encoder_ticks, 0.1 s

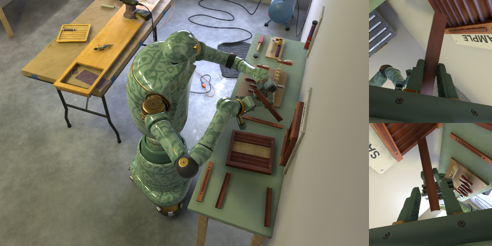R joints 97 47 -66 125 -124 62 127, 508 -44 302, 51 71 -49, -60 -12 -79, 35. L joints 58 38 -44 106 -74 33 74, 560 37 255, 33 -94 6, 61 26 75, 23. Torso joints 256. Camera 534 -1089 1361, -21 61 -76, 94 33 0
3153,2586,1292,3474,634,2758,3498,35,2704,2486,1548,3254,1208,2426,2888,23,256

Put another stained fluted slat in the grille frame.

3156,2505,1275,3452,583,2761,3552,35,2701,2484,1549,3251,1209,2427,2883,13,258
